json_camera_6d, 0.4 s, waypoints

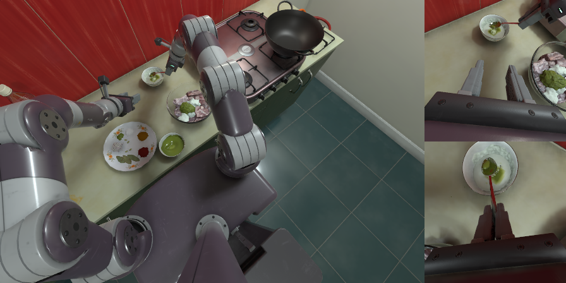R -221 -354 891, -48 25 84, 15 -92 36, 9. L -333 -185 729, 9 -47 88, 99 11 -4, 41. Camera 795, 0 -36 -93
{"right": {"position": [-0.221, -0.354, 0.891], "rotation": [-0.866, -0.294, -0.405, 0.146, -0.923, 0.357], "gripper": 0.009}, "left": {"position": [-0.333, -0.185, 0.729], "rotation": [0.079, -0.874, -0.480, 0.993, 0.113, -0.043], "gripper": 0.041}}

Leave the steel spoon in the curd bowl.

{"right": {"position": [-0.225, -0.347, 0.912], "rotation": [-0.869, -0.293, -0.399, 0.146, -0.922, 0.359], "gripper": 0.000}, "left": {"position": [-0.333, -0.185, 0.729], "rotation": [0.079, -0.873, -0.481, 0.993, 0.113, -0.044], "gripper": 0.041}}
